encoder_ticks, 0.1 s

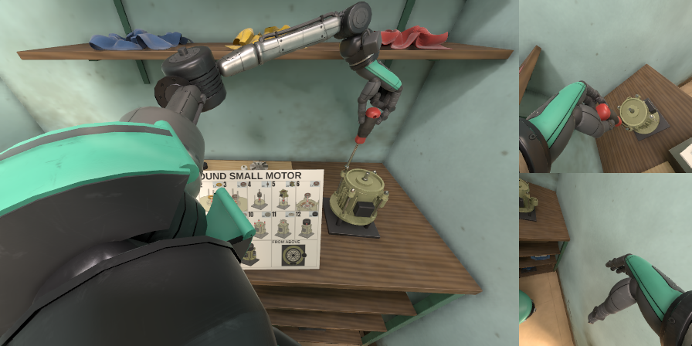R joints 112 104 -57 126 -72 100 -161, 260 -376 481, 0 0 -100, 99 14 0, 96, tips 15 -12 123, 21 106 124, 4 106 125, -13 107 122, -28 104 102. L joints 112 63 -96 84 109 -68 -18, 542 300 383, 1 0 -100, -77 63 -1, 14, tips 14 -26 125, 15 -66 126, 7 -45 63, -10 -43 56, -22 -42 51. Torso joints 410. Base. Head 57 39. Camera 51 71 581, 42 65 -63, 84 -55 -1
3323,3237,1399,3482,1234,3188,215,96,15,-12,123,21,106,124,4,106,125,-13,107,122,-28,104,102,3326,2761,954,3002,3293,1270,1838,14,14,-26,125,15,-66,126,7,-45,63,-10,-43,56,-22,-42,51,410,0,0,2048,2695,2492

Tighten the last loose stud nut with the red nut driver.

3322,3236,1399,3482,1233,3188,214,96,15,-12,123,21,106,124,4,106,125,-13,107,122,-28,104,102,3333,2778,947,3040,3248,1297,1925,0,12,-67,106,23,-23,103,7,-45,63,-10,-43,56,-22,-42,51,410,0,0,2048,2694,2492
